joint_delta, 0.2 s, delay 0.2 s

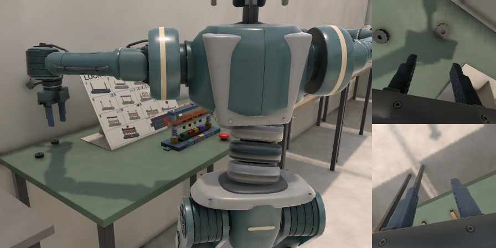R joints 105 65 -104 111 -84 88 -165, 420 -301 181, 0 0 -100, -50 86 0, 50. L joints 89 78 -99 69 -86 81 -127, 420 599 102, 0 0 -100, 89 -46 0, 50. Torso joints 386. Base. Camera -816 237 502, 94 -9 -33, -10 -100 0

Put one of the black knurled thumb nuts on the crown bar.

R500501500501500500500500 L440419494342547451530500 B500500500
